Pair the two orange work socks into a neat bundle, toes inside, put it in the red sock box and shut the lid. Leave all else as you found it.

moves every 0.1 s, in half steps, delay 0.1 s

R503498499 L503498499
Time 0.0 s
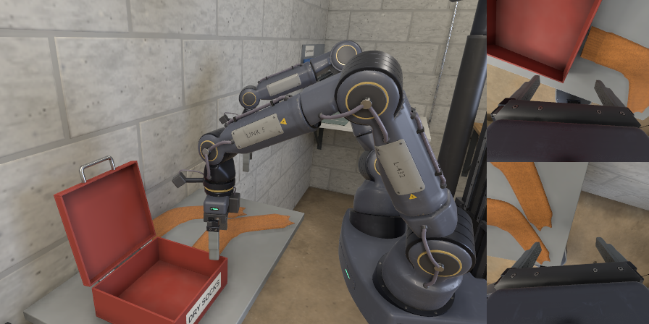C520 R504602526500600500511500599110e576511520 L486610419500600500511500599110e546515384

B501500495
B505502481
B510503463
B514504447
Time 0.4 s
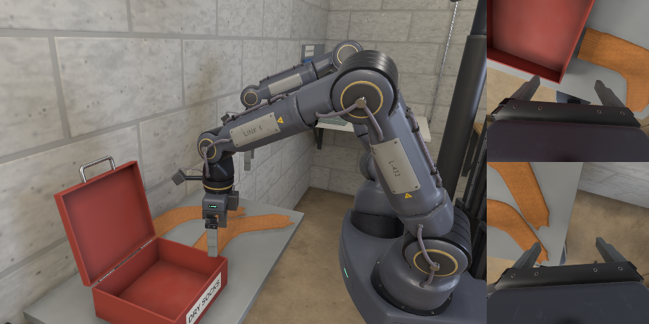C520 R507602530500600500516500599110e578511521 L484610425500600500516500599110e542515387

L500500500 B517505436
B518505434
B517505437
B514504446
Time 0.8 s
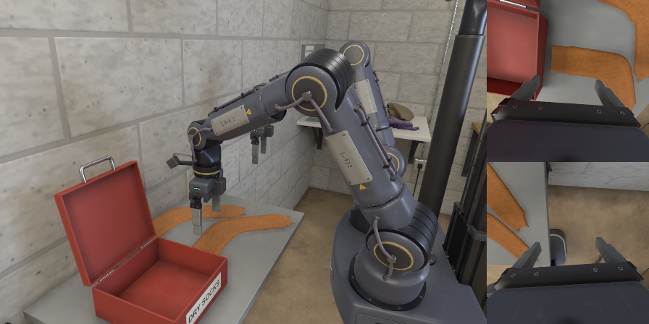C520 R518602548500600500534500594110e587511525 L476610448500600500534500594110e526515400

B510503460
B506501477
hold
hold
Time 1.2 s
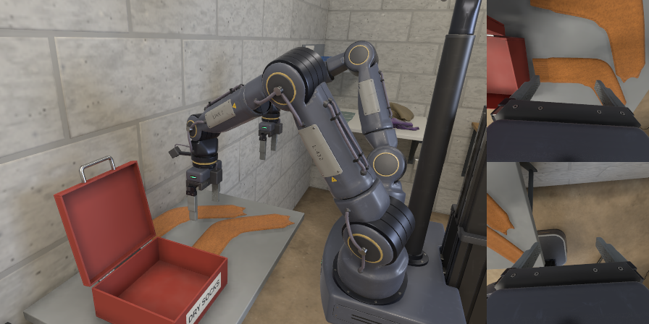C520 R524602554500600500541500591110e591511527 L474610458500600500541500591110e521515407

hold
hold
hold
hold
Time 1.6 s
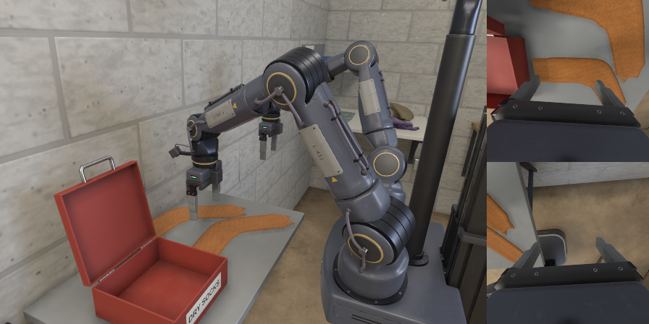C520 R524602554500600500541500591110e591511527 L474610458500600500541500591110e521515406

R501500496500502500487 L498500499500500500467
R494504487500508500500 L484502502501500503500
R484510475500514500478 L463508507501502503460
R474516460500522500500 L437514514502504505460
R470520450500528500485 L418520518504504506460
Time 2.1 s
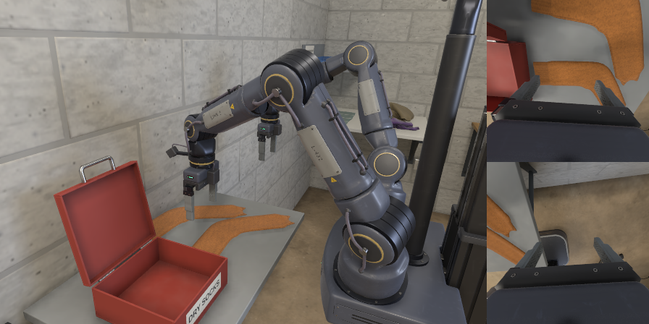C520 R522603551500600500547500588088e588512526 L469611459499600500542500591096e517518409

R468522445500532500500 L409520521503504508460
R469522447500532500492 L406522522503504508460
R469524447500530500500 L404524517503504508464
R469522447500530500492 L405528509504504506500
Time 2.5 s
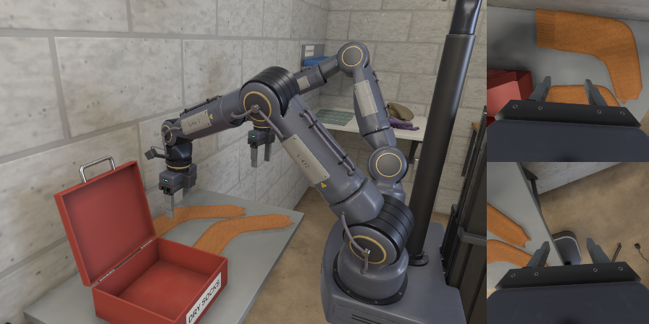C520 R515608540501600500565500576071e581513523 L450616464494600503544500590052e507528416

R467522447501532503500 L406534494502502505500
R469522447501532503491 L417538481502502505500
R469524447500532500500 L433546479
R469522447500532500492 L457548484
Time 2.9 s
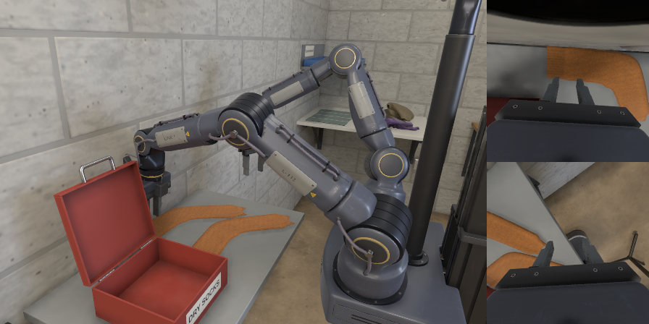C520 R508613530500600500581500559054e574514519 L431623463492600505546500589034e497542418

R467522447500532500500 L479546492
R467522447499530502491 L493536495
R469522447499530502500 L501520498
R469522447500532500494 L503508499
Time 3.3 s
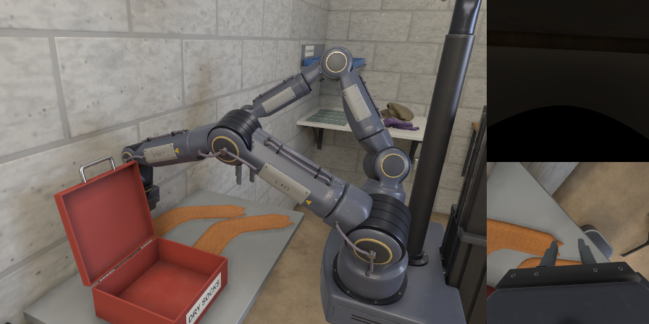C520 R501618519500600500592500540037e565516513 L427632461491599505546500589034e495547419

R469522447500532500500
R468526449500530500500
R474534456499526502500
R478542464499522502500
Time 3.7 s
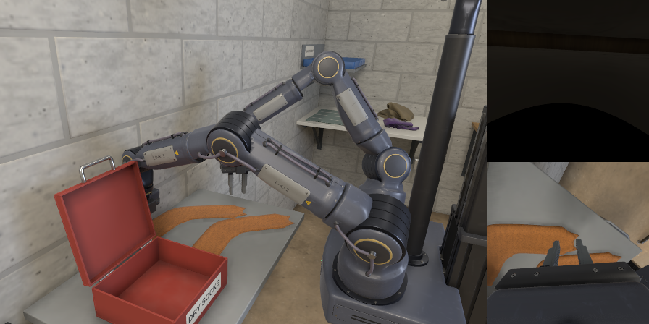C520 R494624508500600500598499519031e557520506 L427633461491599505546500589034e495547419

R489544479500514500500
R495540490
R501524498
hold
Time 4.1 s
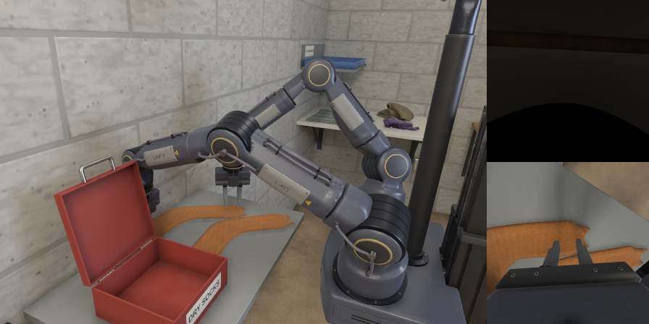C520 R492633504501600500599499510031e552524504 L427633461491599505546500589034e495547419

hold
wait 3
L503496499
R504498500 L504496500
hold
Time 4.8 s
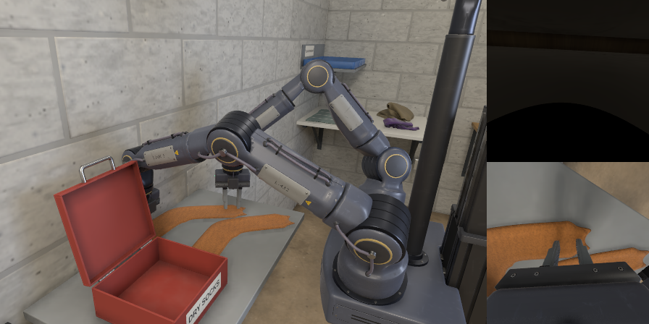C520 R492633505500600500599500510031e552523504 L427633461491599505546500589034e495547419

hold
R502498501
hold
R502500501 L502500501
R503504503 L501504503
R503508503 L503506503
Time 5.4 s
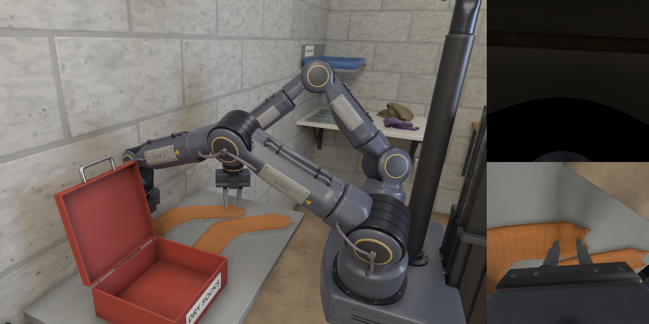C520 R492633505500600500599500510031e552523504 L427632461491599505546500589034e495546419

R503508503 L503508503
R503508503499500502500 L503508503499500502500
R503508503 L503508503
R504508501 L504508501
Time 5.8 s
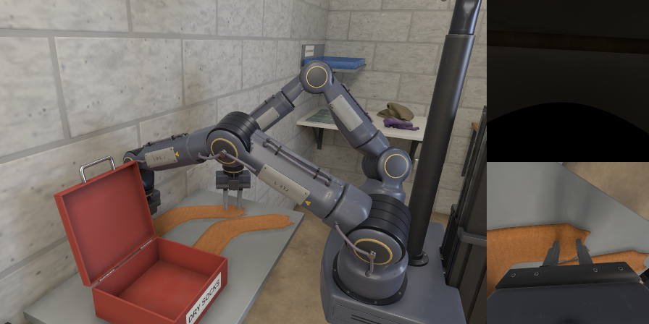C520 R492635506500600500599500510031e551524505 L427635462490599505546500589034e495547420

R503508499 L503508499
R502510501 L501508498
R502498501 L503498499
hold
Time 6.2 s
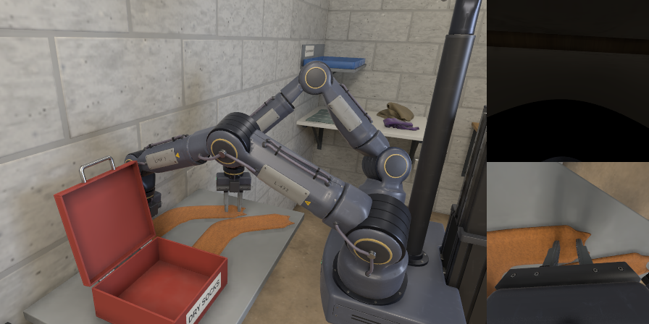C520 R492636506500600500599500510031e551524505 L427636462490599505546500589034e494548420

hold
hold
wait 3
R500500500 L502500501
R500502500502500501490 L502502501500500500490
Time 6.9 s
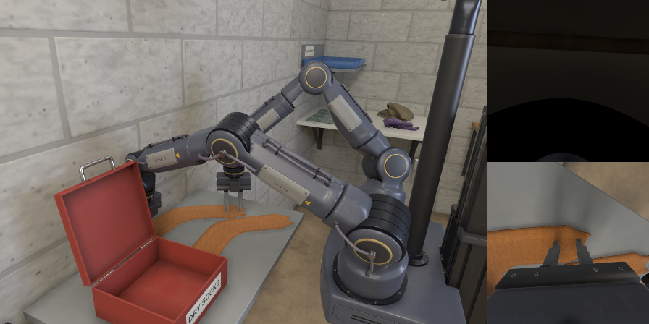C520 R492636506500600500599500510031e551525505 L427636462490599505546500589034e494548420

R496502499 L503502503500500500490
R494500498500500500490 L505502508500500500490
R490500498 L506502511500500500490
R490502498 L508502512500500500490
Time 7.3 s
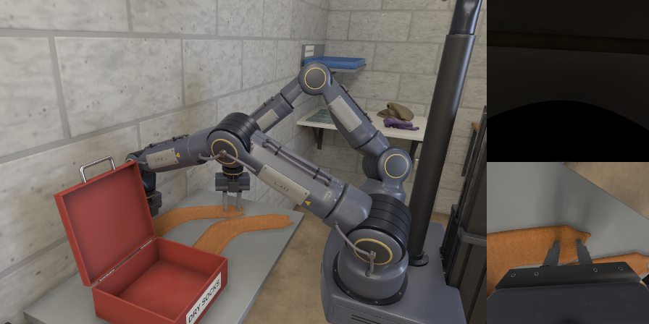C520 R491636505500600500599500510022e550525505 L428636464490599505546500589015e495548421

R490500498500500500490 L509502510500500500492
R492500499500500500490 L509502510502500501493
R496502500500500500494 L506502507
R498500499500500500494
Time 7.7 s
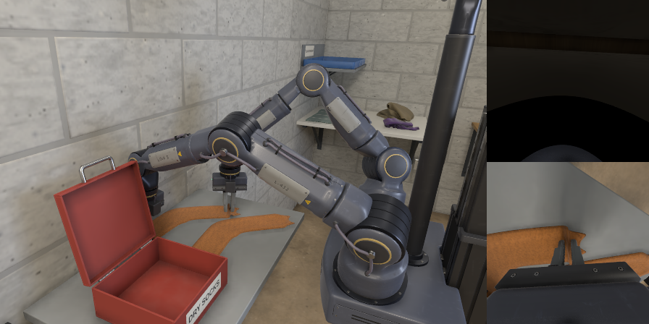C520 R489636505500600500599500510004e549526504 L429636465490599505546500589005e495547421

hold
hold
hold
R509480504 L513480501
R518458505 L522458500
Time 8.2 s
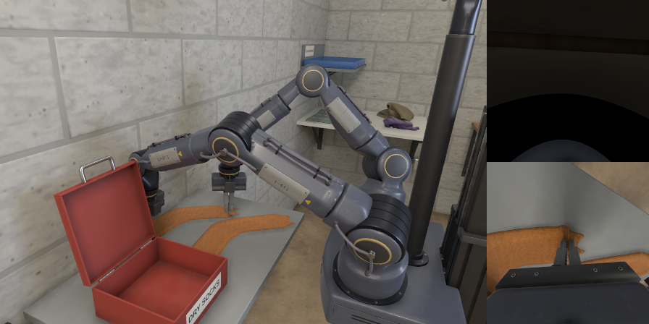C520 R489635505500600500599500510004e550526504 L430635465490599505546500589005e496546421

R526436506 L530434499500500500495
R531426508500498500500 L539426498
R541428511500494500500 L552428498500494500500
R548434514500490500500 L563432496498490499500
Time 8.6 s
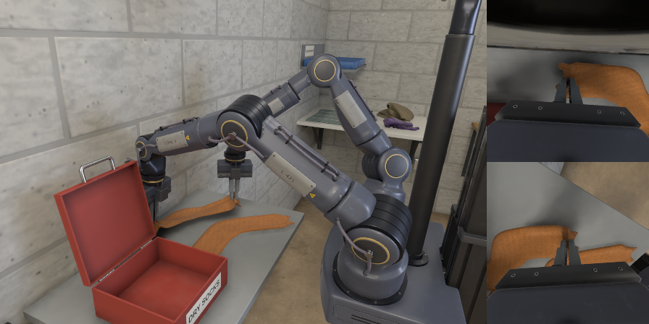C520 R494623507500600500599500511004e557520505 L436623465490599505546500589004e500538419

R558440516500488500500 L575438494498488499500
R563448514500486500500 L580446492499486497500
R568460502500486500500 L582460482501486498500
R566476484500490500500 L578476470500490500500
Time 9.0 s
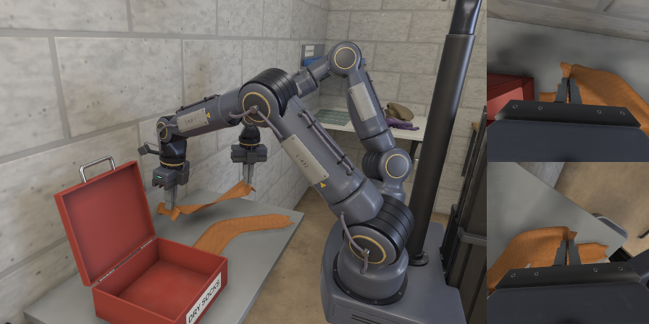C520 R508611509499600500598501521004e575510509 L453610463490599504536500593004e513522413

R561498463501494498500 L568498455
R555516450 L559516447
R546536451 L545534449
R537546459 L535544458
